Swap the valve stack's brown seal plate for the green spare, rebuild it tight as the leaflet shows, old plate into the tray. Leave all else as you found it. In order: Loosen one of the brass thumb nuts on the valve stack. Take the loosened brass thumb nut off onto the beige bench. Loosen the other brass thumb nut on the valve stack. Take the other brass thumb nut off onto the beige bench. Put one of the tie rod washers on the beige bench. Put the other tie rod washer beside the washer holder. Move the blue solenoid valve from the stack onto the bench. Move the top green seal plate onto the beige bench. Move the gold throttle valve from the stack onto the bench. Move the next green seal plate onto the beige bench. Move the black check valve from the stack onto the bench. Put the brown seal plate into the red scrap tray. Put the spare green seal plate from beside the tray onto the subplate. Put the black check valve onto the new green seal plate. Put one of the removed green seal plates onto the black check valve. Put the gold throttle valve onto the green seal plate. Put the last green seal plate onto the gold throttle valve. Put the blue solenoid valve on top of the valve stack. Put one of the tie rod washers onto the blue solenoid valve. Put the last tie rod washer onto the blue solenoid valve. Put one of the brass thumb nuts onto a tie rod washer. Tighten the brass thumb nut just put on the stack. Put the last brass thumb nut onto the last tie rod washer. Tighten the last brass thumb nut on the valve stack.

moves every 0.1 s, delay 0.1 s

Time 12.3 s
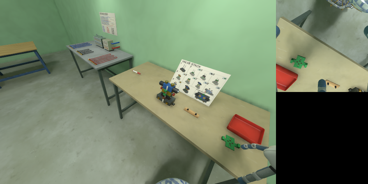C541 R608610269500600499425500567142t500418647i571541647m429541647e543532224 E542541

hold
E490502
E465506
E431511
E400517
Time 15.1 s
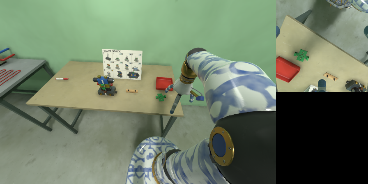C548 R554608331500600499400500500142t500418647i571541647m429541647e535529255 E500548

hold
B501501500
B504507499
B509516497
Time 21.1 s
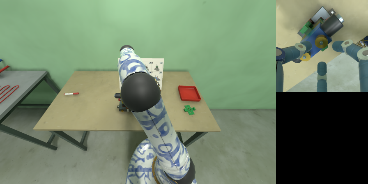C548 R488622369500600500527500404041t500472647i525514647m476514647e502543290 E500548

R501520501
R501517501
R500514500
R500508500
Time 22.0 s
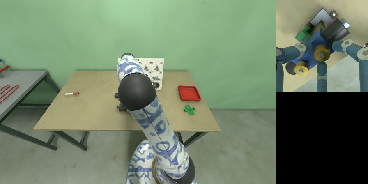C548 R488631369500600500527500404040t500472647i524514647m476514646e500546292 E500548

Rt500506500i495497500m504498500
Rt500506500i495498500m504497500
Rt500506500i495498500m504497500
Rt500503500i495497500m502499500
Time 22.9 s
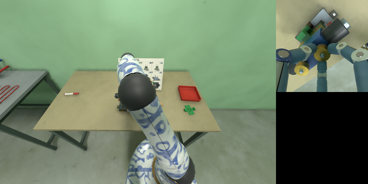C548 R488631369500600500527500404023t500482647i516510646m482511646e500545292 E500548

Rt500511495i487492493m513492494
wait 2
R500500500500478500500
R500500499500456500500
R500499499500448500500t500512495i487490493m515492493
R500499500501447500500t500514494i486489492m517492492
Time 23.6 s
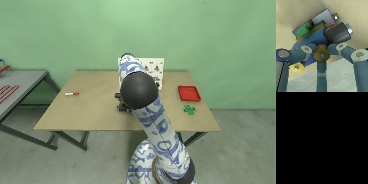C548 R488631369500600500556499417023t500482647i516510646m482510646e502545293 E500548

R501499500501446500500t500515492i484489490m518491490
R501499499500446500500t500516492i483488490m519490490
R501499500500447500500
R501499500500447500500
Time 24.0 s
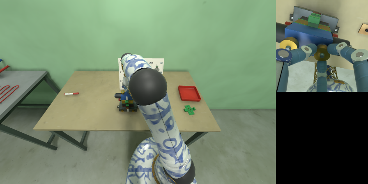C548 R488631369500600500598500483022t500482647i516510646m482510646e507543294 E500548

R501499500500447500500
R501499500500447500500
R501499500501447500500
R501499500501447500500
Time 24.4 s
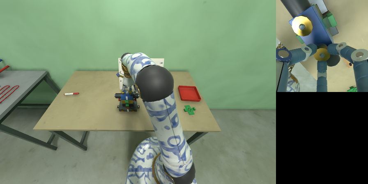C548 R488631369500600500581500558022t500482647i516510646m483510646e511542296 E500548

R501499500500447500500
R501499501500447499500
R501499501500447500500
R501499501500447500500
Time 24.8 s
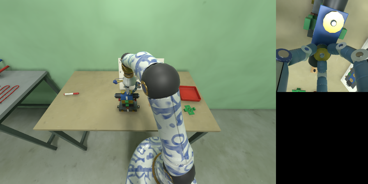C548 R488631369500600500515500599022t500482647i516510646m483510646e515541297 E500548

R501499501501446500500
R501499501501446500500e505499501
R501499501500447500500
R501499501500447499500i482488489m517489490
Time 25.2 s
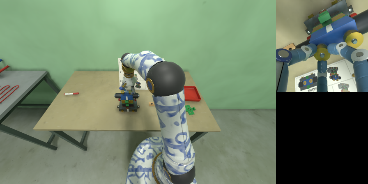C548 R488631369500600500439500579022t500482646i517510646m483510646e518541298 E500548

R501499501501447500500
R501499501501447500500
R501499501500447500500
R500499501500447500500
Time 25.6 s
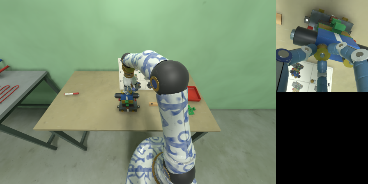C548 R488631369500600500401500512022t500482646i516510646m483510646e521541300 E500548

R500499500501447500500
R500499500501447500500
R501499500500447499500
R501499500500447500500
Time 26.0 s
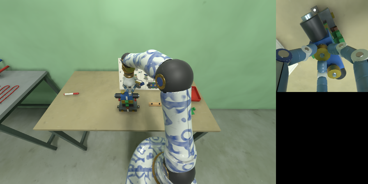C548 R488631369500600500422500438022t500482646i516510646m483510646e525541302 E500548

R500499500501447500500
R500499500501446500500
R500499500500446500500
R500499500500449500500i484487489
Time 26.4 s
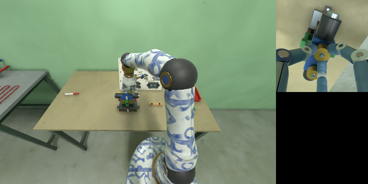C548 R488631369500600500490500400022t500482646i516510646m482510646e528542303 E500548

R501500500500458500500
R501501499500468500500e521507513
R501501499500473500500e540517526
R501500499500476500500t500513494i487490492m514491493e547526533
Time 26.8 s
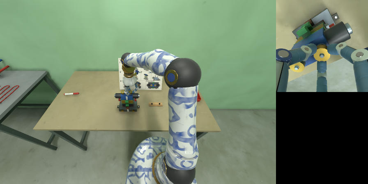C548 R488631369500600500552500414022t500482647i516509646m483510646e534544307 E500548

R501499500500485500500t500505498i495496498m506497498e533522524
R501499500500494501500t500500499i500501500m500501500
Rt500499500i501501500m500501500
Rt500499500i502501500m499501500
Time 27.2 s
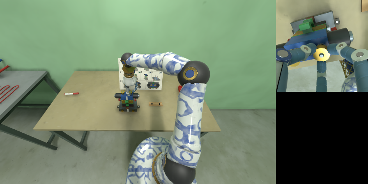C548 R488631369500600500571500429024t500480647i516510646m481510646e547551316 E500548

Rt500499500i502501500m498501500
Rt500495499i505502500m496503499
Rt500493499i505503500m495503500
R500500500500505500500m497502500
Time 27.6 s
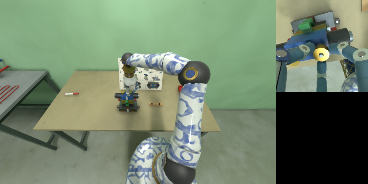C548 R488631369500600500571500429029t500478647i519511646m479511646e547551316 E500548

R500500500500524500500t500498500
R500500500499543500500
R500500499499552500500i501500500
R500499500500554500500
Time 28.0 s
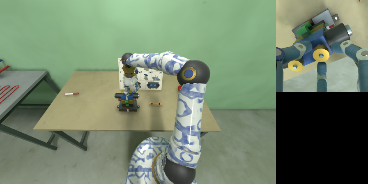C548 R488631369500600500543500410038t500473646i523514646m476513646e545550314 E500548

R500499500500553500500
R500500500499553500500
R500500500500553500500
R500499500500553500500
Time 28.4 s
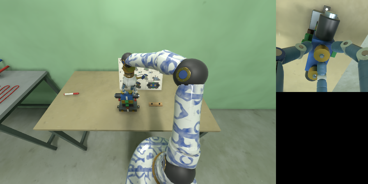C548 R488631369500600500465500406038t500473646i523513646m476513646e540546311 E500548

R500499500500553500500
R500499501499553500500
R500500500499553500500
R500500499500553500500
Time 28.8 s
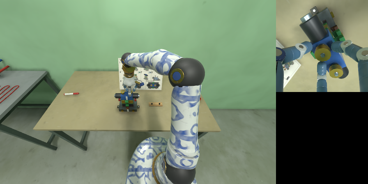C548 R488631369500600500409500460038t500473646i523513646m476513646e535544307 E500548

R500499499500553500500
R500499500500553500500
R500500501500553500500
R500500500500553501500
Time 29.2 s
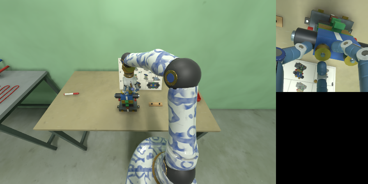C548 R488631369500600500407500537038t500473646i523513646m476513646e531542305 E500548

R500500500500553501500
R500500500499553500500
R500500500499553500500
R500500500500553500500
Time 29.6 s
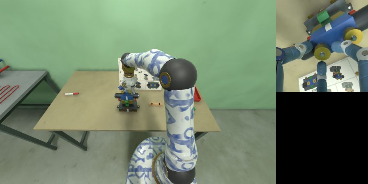C548 R488631369500600500462500593038t500473646i523513646m476513646e527542303 E500548

R500499499500553500500
R500499499500553501500
R500500500500553501500
R500500500500553500500e496500498
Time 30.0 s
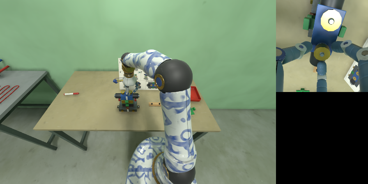C548 R488631369500600500540500592038t500473646i523513646m476513646e523541301 E500548

R500499500500554500500
R501499500500554500500
R500500500500553500500
R500500500499553500500
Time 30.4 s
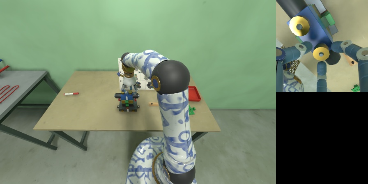C548 R488630369500600500594500535038t500473646i523513646m476513646e521541300 E500548

R500500500500553501500
R500500500500553500500
R500499499500553500500
R500500500500550500500
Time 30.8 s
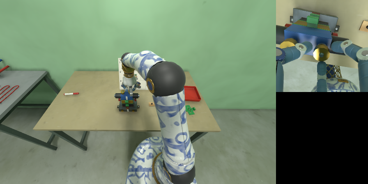C548 R488630369500600500590500457038t500473646i523513646m476513646e518541298 E500548

R500500500500539500500
R500500500500528500500
R500501500499523500500e481503493
R500501499499522500500e462508487
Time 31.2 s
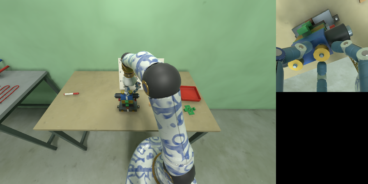C548 R488631369500600500550500414038t500473646i523513646m476513646e515541297 E500548

R498499500500518500500t500504500i496498500m504498500e460510485
R499498501501509500500
R502499501t500504500e490504496
Rt500504500i496498500m504498500e492503497
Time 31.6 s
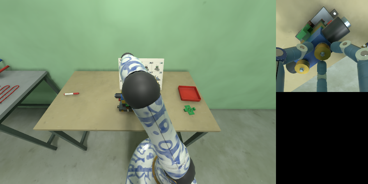C548 R487631369500600500527500404033t500476646i521512646m479512646e502544293 E500548

R500500500500500499500t500504500i496498500m504498500
R500500500t500504500
Rt500504500i501500500m504498500
Rt500502499i496498498m504498498
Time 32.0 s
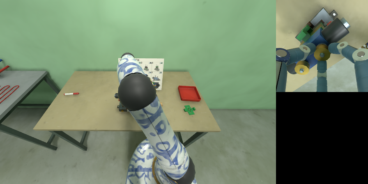C548 R488631369500600500527500404025t500480647i518511647m482510647e500545292 E500548

Rt500508496i489493494m511494494
R501500500500490500500t500510495i485492493m513492493
R500500500500470500500i487493494
R500499500500454500500m513493493
R500499500500447500500t500511495i486492493m515492492
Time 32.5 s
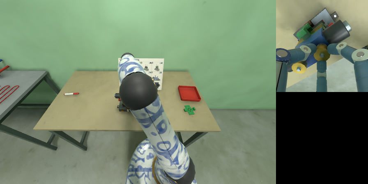C548 R488631369500600500546500411022t500481646i516510646m483509646e501545292 E500548

R500499500501446500500t500512494i485491492m517492491
R500499500501447500500t500513494i483490491m519491490
R500499499500447500500
R500499500500447500500
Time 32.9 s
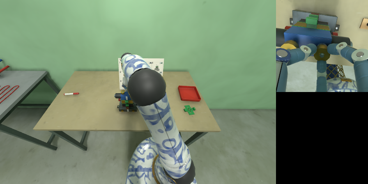C548 R488631369500600500595500470022t500481646i516509646m483509646e506543294 E500548

R501499500500447500500
R501499500500447500500
R500499500500447500500
R501499500500446500500
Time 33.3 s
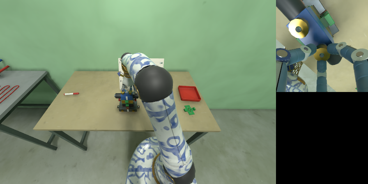C548 R488631369500600500588500548022t500481646i516509646m483509646e511542295 E500548

R501499500500446500500
R501499500500447500500
R501499500501447500500
R500499500501447500500
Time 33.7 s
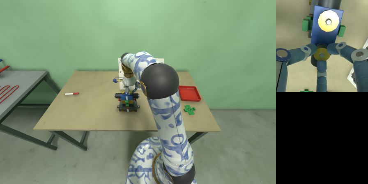C548 R488631369500600500527500596022t500481646i516509646m483509646e515541297 E500548

R500499500500447500500
R501499501500447499500e504501503
R500499500500447499500
R500499500500447500500
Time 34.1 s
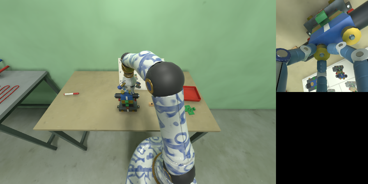C548 R487630369500600500450500587022t500481646i517509646m483509646e518541298 E500548

R500500501500447500500
R500499501501446500500
R500499501501446500500
R500500501500447500500t500514493i482492490m517490490
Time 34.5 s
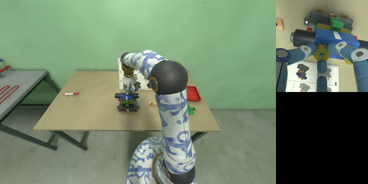C548 R488630369500600500403500524022t500481646i517509646m484509646e521541300 E500548

R500500501500447500500
R500499501501447500500
R499499500501446500500
R499500500500446499500
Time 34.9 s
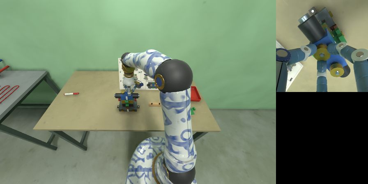C548 R488630369500600500415500448022t500481646i516509646m483509646e524541301 E500548

R499500500500447500500
R499499500501447500500
R499499500501447500500
R499500500500447500500e505501503
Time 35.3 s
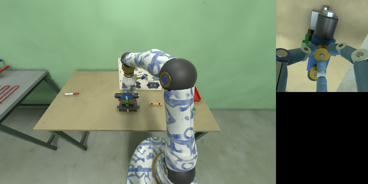C548 R488630369500600500478500402022t500481646i516509646m483509646e528542303 E500548

R499500500500452500500
R499500499500462500500e513504508
R499501499500470500500e531511520
R499502498499474500500e545521531
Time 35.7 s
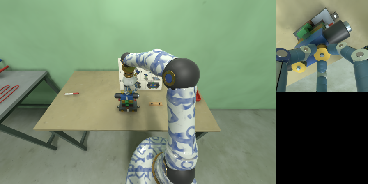C548 R488630369500600500546500411022t500481646i516509646m483509646e531543305 E500548

R500500499500479501500t500508497i489495495m511494495e543526531
R500499500500488501500t500502499i498499499m502499499
Rt500499500i501500500m499500500e509507507
Rt500499500i502501500m499501500
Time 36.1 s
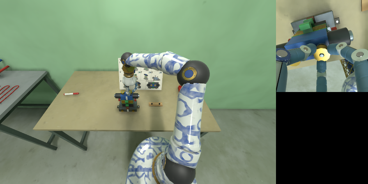C548 R487630369500600500571500429023t500481646i516510646m482509646e546551315 E500548

Rt500498500i501501500m499501500
Rt500498500i502501500m498501500
Rt500495500i505503500m496503500
Rt500495500i505503500
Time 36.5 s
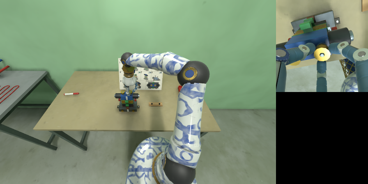C548 R487630369500600500571500429028t500478646i519511646m481510646e547551316 E500548

R500500500500512500500
R500500500500533500500
R500500499500548500500
R500500500500553500500
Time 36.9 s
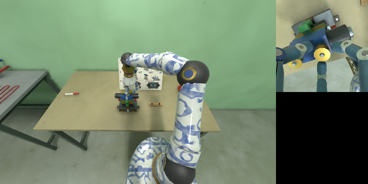C548 R487630369500600500553500415037t500473646i523514646m477513646e545550315 E500548

R500499500500553500500
R500499500500553500500
R500499500499553500500
R500500500499553501500
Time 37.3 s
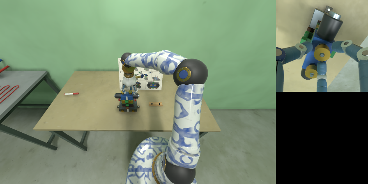C548 R487630369500600500477500403038t500473646i524514646m477513646e540546311 E500548

R500500500500554500500
R500499499500554500500
R500499500500553500500
R501500500500553500500
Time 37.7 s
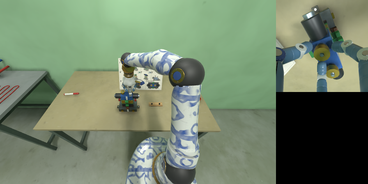C548 R487630369500600500414500450038t500473646i524514646m477513646e535544308 E500548

R500500500499553500500
R500499500499553500500
R500500500500553500500
R500500500500553500500
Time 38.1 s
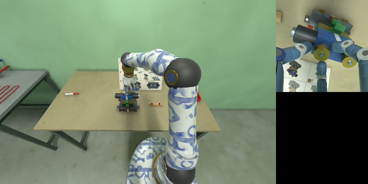C548 R488630369500600500404500527038t500473646i524514646m477513646e531543305 E500548

R500499500500553500500
R500499500500553501500
R501500500500553501500
R501500500500553500500
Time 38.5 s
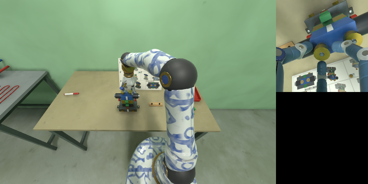C548 R487630369500600500452500588038t500473646i524514646m477513646e527542303 E500548

R500500500499553500500
R500500500500553500500
R501500500500553500500
R500499500500553500500
